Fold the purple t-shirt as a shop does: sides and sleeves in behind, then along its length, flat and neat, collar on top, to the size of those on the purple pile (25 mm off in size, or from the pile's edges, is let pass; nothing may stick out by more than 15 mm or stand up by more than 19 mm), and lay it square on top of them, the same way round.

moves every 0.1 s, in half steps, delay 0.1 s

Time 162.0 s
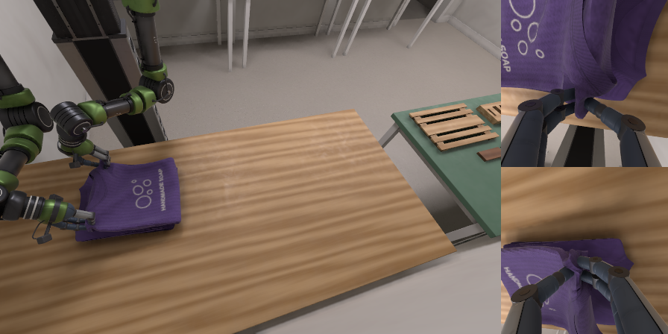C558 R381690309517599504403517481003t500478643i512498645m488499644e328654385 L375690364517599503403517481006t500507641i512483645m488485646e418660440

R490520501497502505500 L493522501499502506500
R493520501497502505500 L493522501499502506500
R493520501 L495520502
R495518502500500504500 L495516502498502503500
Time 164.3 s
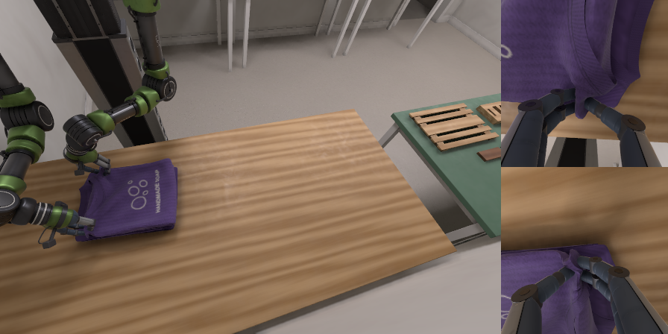C558 R375702308506600501402506482003t500478643i512498645m488500645e327655386 L370702364506600501402507482006t500507641i512483644m488485646e420660443

R495518502500500504500 L496518503497502505500
R496518500500500504500 L498520503498500503500
R496518500500500504500 L499520502498500503500
R497518501 L499518502501500503500
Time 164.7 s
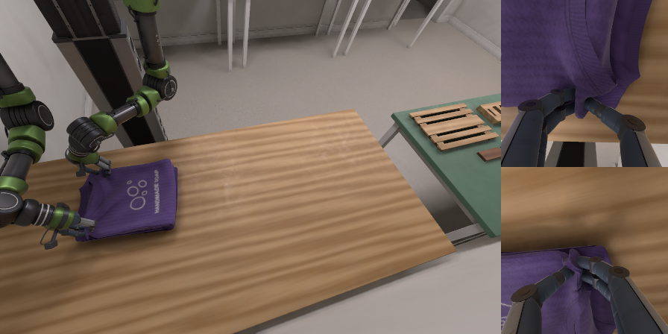C558 R375704308505600501402505482003t500479643i512498645m488500645e327655386 L369704364504600500402504482006t500507641i512483644m488485645e420660444

R496520503500500504500 L499520502501500503500m500523490
R495520502 L500520500
R495520502
hold
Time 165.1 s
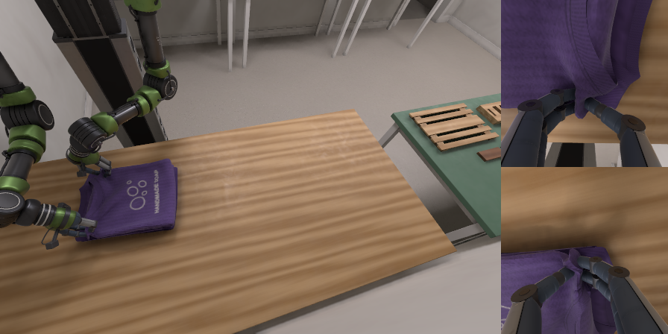C558 R375704308504600500402504482003t500479642i512498645m488500645e327655386 L369704364503600500402503482006t500507641i512483644m488485645e420660444

hold
R495518502
R496514503 L499516502501500503500
R496510503501502507500 L499510502
R496502503 L502504501500500504500
R498496503500500509500 L502496501502500505500
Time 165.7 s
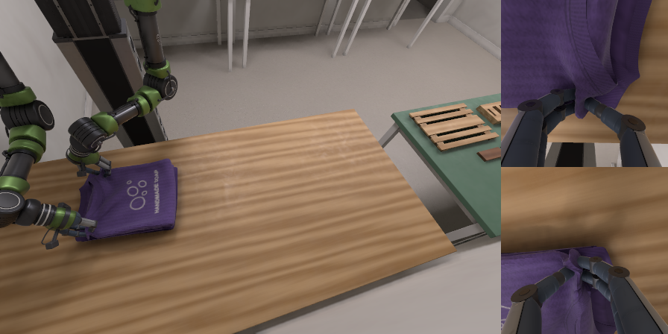C558 R375704308504600500402504482003t500479642i512498645m488500645e327655386 L369704364503600500402503482006t500507641i512483644m488485645e420660444

R499490502499500511500 L502490501500500509500
R501484503498500512500 L501486503499500511500
R501484503497500517500 L503484504496500516500
R503484504496500523500 L503486504495500520500
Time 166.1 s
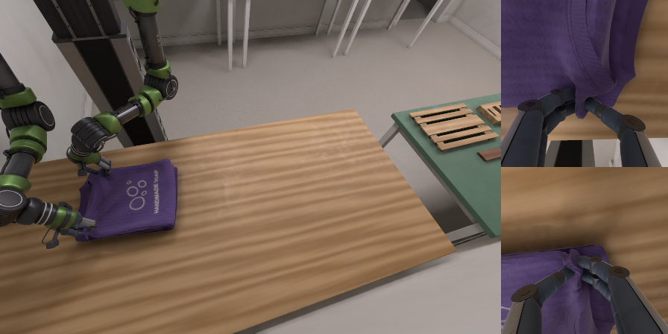C558 R374702308496600499402496482003t500479642i512498645m488500645e329655386 L369702364496600499402496482006t500508642i512483644m488486645e421661446

R505484503495500525500 L503486504495500525500
R503484502494500527500 L501486503494502527500
R503486502494500527500 L503488502494502527500i500518493
R503488502495500525500 L502490501495500525500
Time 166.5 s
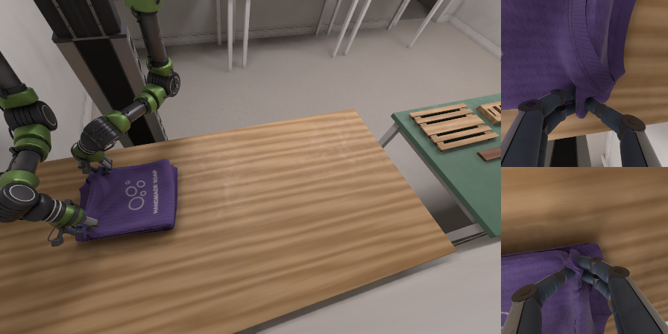C558 R375699308480598496404480482003t500480642i512498646m488500645e332654384 L370699364481598496403480483006t500508642i512483644m488486645e423660451

R503490504495500520500 L502490501497500521500
R501492503497500517500 L501492503497500517500
R499494502 Lt500477486
hold
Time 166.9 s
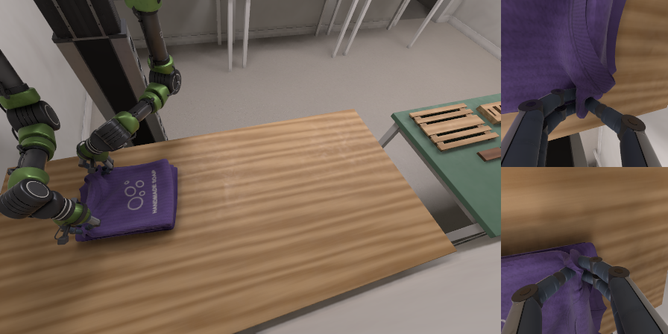C558 R375698308470595495406469483003t500480642i512499646m488500645e335653383 L370698364470595494406470483006t500508642i512484644m488486645e423660453

R499498502
hold
hold
hold
hold
L498500503
hold
hold
hold
L499500502
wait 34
R499502502 L499500502
R499504502 L499504502
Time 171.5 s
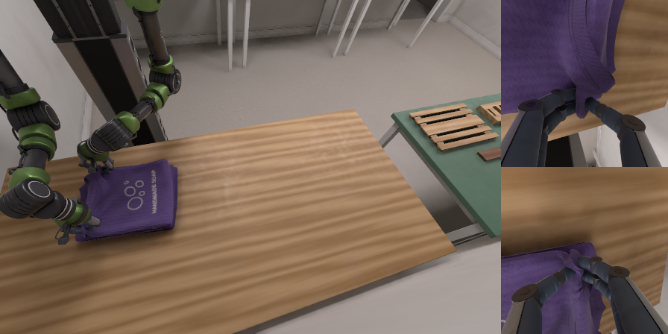C558 R375698308470595495406469483003t500480642i512499646m488500645e335653383 L370698364470595494406469483006t500508642i512484644m488486645e424660453

R499508502 L499506502
R499510502 L499508502
R499510502 L499510502
R501510503499500497500 L501510503501500498500
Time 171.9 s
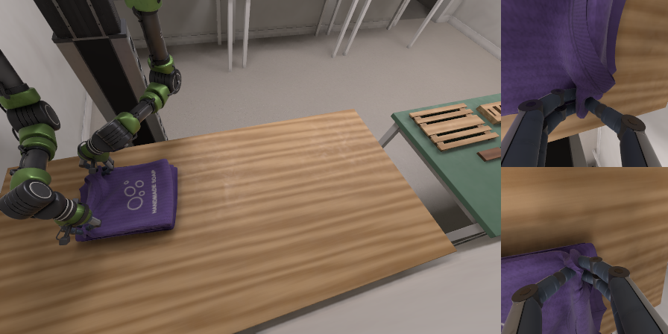C558 R375699308469595495406469483003t500480642i512499646m488500645e335653384 L370699364470595494406469483006t500508642i512484644m488486645e424660453

R503508502500500496500 L503510504500500496500
R505508503501500494500 L505508503500500496500
R508506502501500494500 L507506504501500494500
R510506503501500494500 L510506503501500494500
